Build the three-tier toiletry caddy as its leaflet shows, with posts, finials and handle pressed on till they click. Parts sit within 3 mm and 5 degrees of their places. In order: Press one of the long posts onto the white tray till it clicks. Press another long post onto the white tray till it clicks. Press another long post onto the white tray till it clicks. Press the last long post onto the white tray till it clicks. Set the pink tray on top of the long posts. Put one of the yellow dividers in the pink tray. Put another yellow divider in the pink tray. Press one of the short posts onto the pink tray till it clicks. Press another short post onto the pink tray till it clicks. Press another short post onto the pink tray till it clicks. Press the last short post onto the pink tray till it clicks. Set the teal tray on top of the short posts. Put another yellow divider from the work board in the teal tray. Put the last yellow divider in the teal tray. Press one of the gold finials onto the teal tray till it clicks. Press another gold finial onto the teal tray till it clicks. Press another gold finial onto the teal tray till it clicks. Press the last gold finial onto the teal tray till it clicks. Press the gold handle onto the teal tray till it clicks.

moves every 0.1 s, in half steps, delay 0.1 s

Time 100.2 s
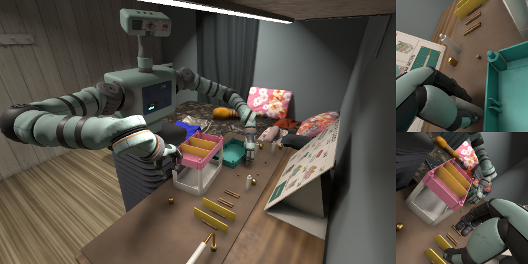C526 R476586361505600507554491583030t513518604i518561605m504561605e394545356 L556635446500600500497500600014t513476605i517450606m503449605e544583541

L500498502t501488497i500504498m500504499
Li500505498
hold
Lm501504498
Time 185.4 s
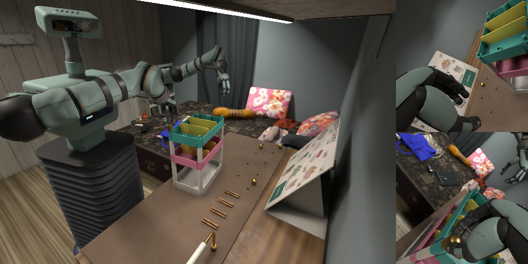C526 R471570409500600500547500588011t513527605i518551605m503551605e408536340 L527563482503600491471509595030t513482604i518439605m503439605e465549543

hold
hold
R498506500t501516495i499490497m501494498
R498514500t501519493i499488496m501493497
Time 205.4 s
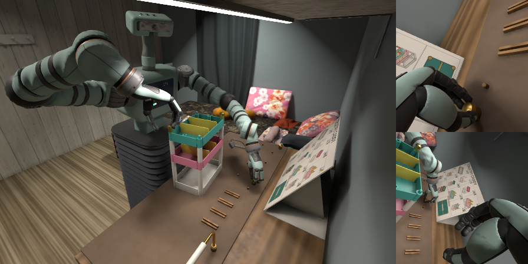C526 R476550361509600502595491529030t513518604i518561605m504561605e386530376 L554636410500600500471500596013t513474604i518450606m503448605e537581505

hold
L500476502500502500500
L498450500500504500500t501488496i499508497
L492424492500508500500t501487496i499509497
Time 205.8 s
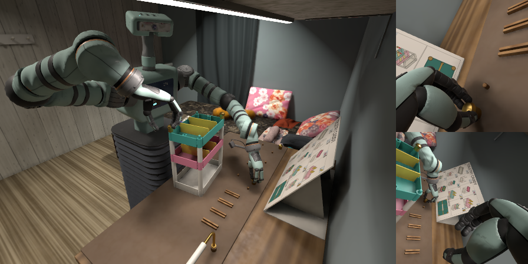C526 R476550360509600502595491529030t513518604i518561605m504561605e386530376 L554634410500600500472500596013t513474604i518450605m503448605e537580505

L483406484500514500500
L473400475500516500500t502487496m500504498
L464402471500516500500
L456404469500516500500i499510496
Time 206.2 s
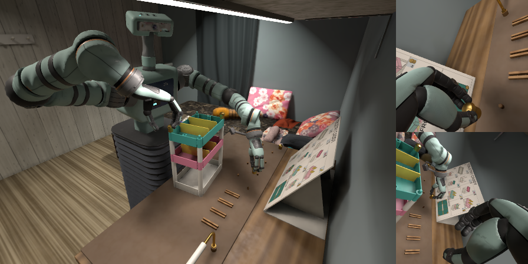C526 R476550361509600502595491529030t513518604i518561605m504561605e386530376 L550613405500600500482500598012t513474604i518450606m503449605e539569501

L449408470500518500500
L443410472500518500500t502486495
L438414475500516500500
L433416478500516502500t502485495i500511496
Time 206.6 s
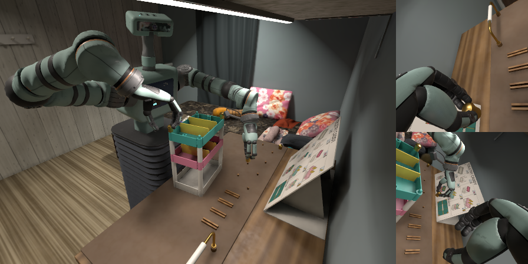C526 R476550360509600502595491529030t513518604i518561605m504561605e386530376 L540596399500600500493500600012t513474604i517450605m503449605e536562495

L428418481500516502500
L425422487498516500500
L420426492498516500500m501504498
L417430497500516500500
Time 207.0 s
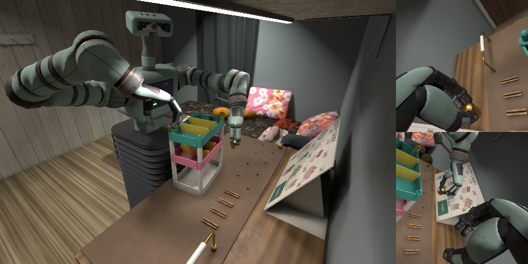C526 R476550360509600502595491529030t513518604i518561605m504561605e386530376 L525579394500600500506500600012t513474604i519450605m503449605e532552488

L413436503500516500500e475458476
L411448510500516502500e481466485
L418466516500514502500
L443494516500510500500
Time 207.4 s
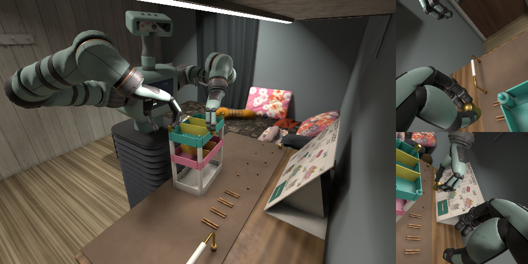C526 R476550360509600502595491529030t513518604i518561605m504561605e386529376 L506565393500600500518500598012t513474604i519450605m504448605e528543484

L471516512500506500500
L490514506
L499504504
hold
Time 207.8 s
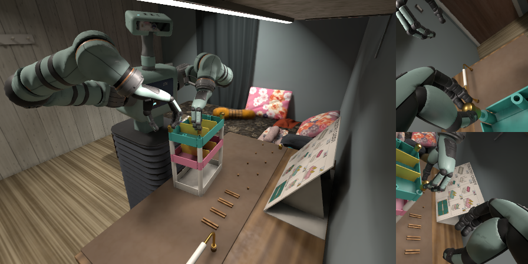C526 R476550360509600502595491529030t513518604i518561605m504561605e386529376 L498567395500600500523500597012t513474604i519450605m504448605e527544484

hold
L497498503499500504500
L499502504
L499510504
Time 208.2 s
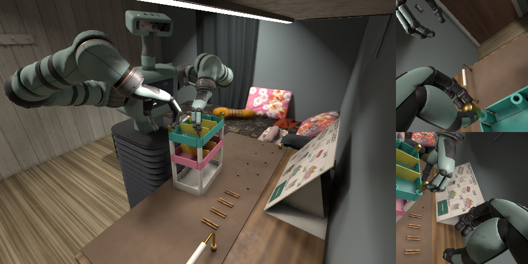C526 R476550360509600502595491529030t513518604i518561605m504561605e386529376 L497567395499600500523501597012t513474604i519450605m504448605e527545484

L499514504500500502500
L499510504
hold
hold
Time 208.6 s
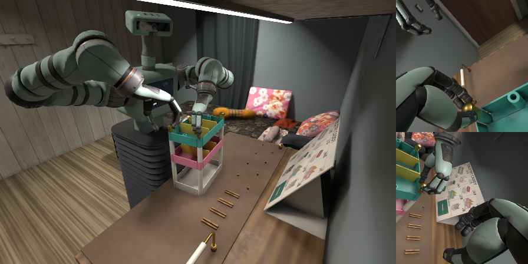C526 R476550360509600502595491529030t513518604i518561605m504561605e386529376 L497570395497600500523501597012t513474604i519450605m504448604e528547484

L499496504
L499498504t503482494i498513495m500505498
L499506504t504478492i498515494m500507498
L499514504t504478491i498516493m500507497
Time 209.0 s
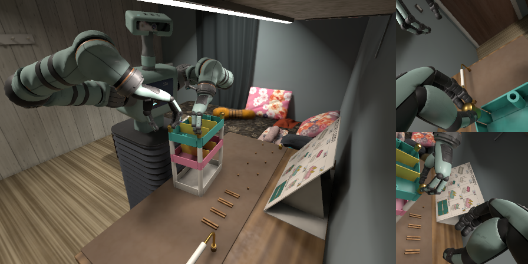C526 R476550360509600502595491529030t513518604i518561605m504561605e386529376 L497570395498600499523501597012t513474604i518450605m504448605e528547484

L499516504t503478491i499517493m500508497
L501522504
hold
L501518502
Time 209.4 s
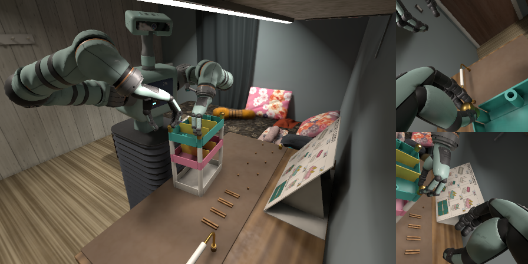C526 R476550361509600502595491529030t513518604i518561605m504561605e386529376 L497572395498600499523502597011t513473604i518450605m503448604e528549485

hold
hold
L499510504t501483494i499512495m501505498
L499502504t500494499i500504499m500502500
L500498502t500501500i500499500m500499500
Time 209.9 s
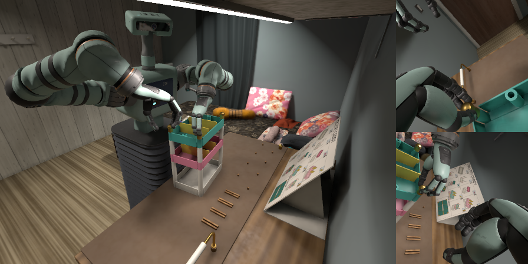C526 R476550361509600502595491529030t513518604i518561605m504561605e387529376 L497572395498600499523502597011t513473604i518450605m503449604e528548484

L499496504t500501500i500499500m500499500
L499494506t500501500i500498500m500498500
Lt500502500i500498500m500497500
L499496504t500505500i500493500m500494500
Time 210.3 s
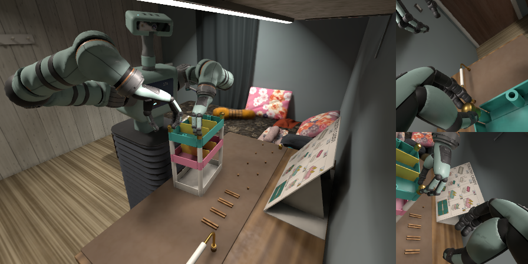C526 R476550360509600502595491529030t513518604i518561605m504561605e386529376 L497571395498600499523501597015t513475604i518448606m503447605e528548485

Lt500507500i500491500m500493500
L499492504i500493500
L499484504m501497500
L499462504
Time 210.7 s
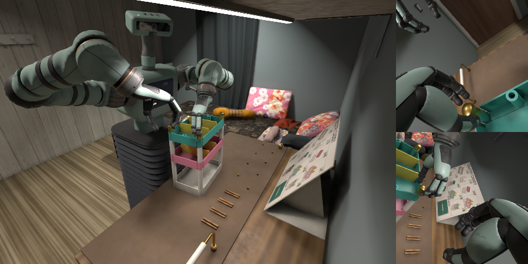C526 R476550360509600502595491529030t513518604i518561605m504561605e386529376 L497571395497600500523501597029t513481604i518440606m503440605e528547484

L504448507
L531464528500494500500
L560492551500488500500
L578516563500486500500
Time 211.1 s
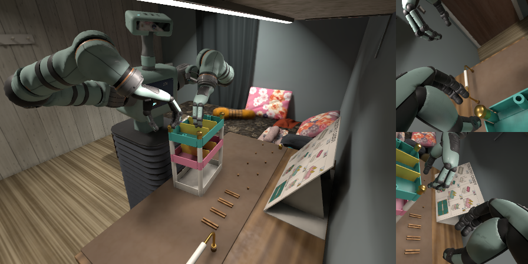C526 R476550360509600502595491529030t513518604i518561605m504561605e386529376 L500563397498600500521501598031t513482604i518439606m504439605e530543486

L584532564500484500500
L582536564500484500500
L578536563502484499500
L576536563502486499500
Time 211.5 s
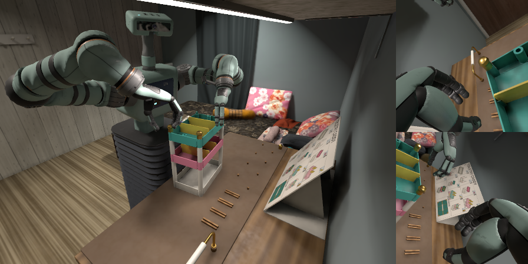C526 R477550361509600502595491529030t513518604i518561605m504561605e386529376 L518569411498600498509502600031t513482604i518439606m504439605e542549501

L578536563502486500500
L580538564502484500500
L580538564500484500500
L580538564500484498500
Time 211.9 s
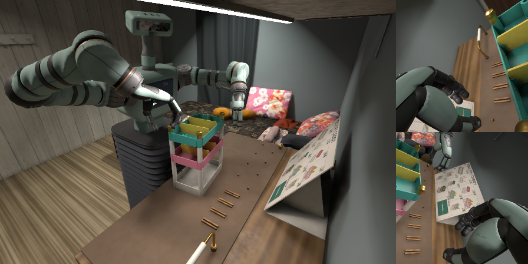C526 R476550360509600502595491529030t513518604i518561605m504561605e386529376 L535578424498600499498501600031t513482604i518439606m504439605e549555517

L580536564502484499500
L576536563500486500500
L578538563500486500500
L580538564500484498500
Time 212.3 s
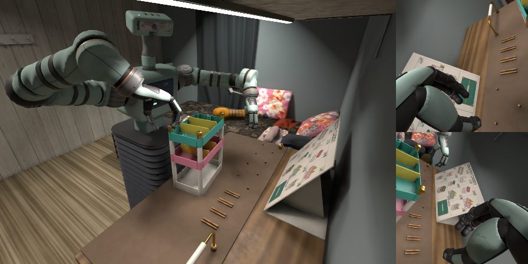C526 R476550361509600502595491529030t513518604i518561605m504561605e386529376 L553587438498600499486501599031t513482604i518439606m504439605e552560533

L578538563500484498500
L578538563502484500500
L578538561502484500500
L576540561500484498500
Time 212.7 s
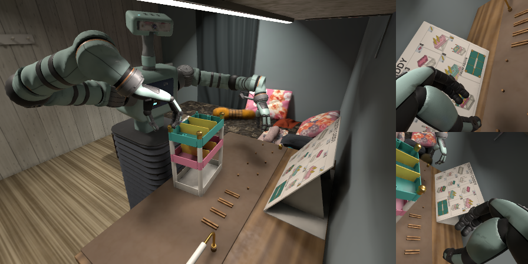C526 R476550361509600502595491529030t513518604i518561605m504561605e386529376 L570596451499600499474500597031t513482604i518439606m504439605e552564545

L576542561500484498500
L576542561500486498500
L576544561500486498500
L574548560500484500500
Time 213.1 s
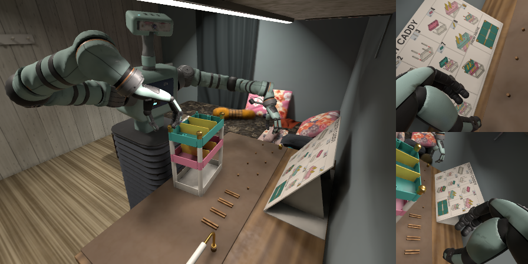C526 R476550361509600502595491529030t513518604i518561605m504561605e386529376 L588606464499600500463500593031t513482604i518439606m504439605e550568553

L571552557500484498500
L564560552500484498500
L556566544500484498500
L536564531500488498500
